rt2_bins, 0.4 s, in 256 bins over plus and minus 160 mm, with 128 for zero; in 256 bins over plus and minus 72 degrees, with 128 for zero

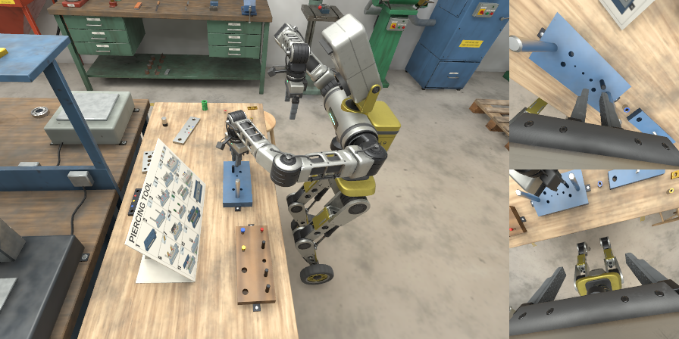R 276 -46 333, 0 0 -100, 0 -100 0, 110. L 483 29 119, 1 0 -100, 49 -87 0, 22. Base. Camera 507 833 921, -9 -68 -73, -100 7 5

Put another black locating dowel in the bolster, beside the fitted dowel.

0 128 128 128 128 128 128 0 87 192 130 129 128 128 202 128 128 128
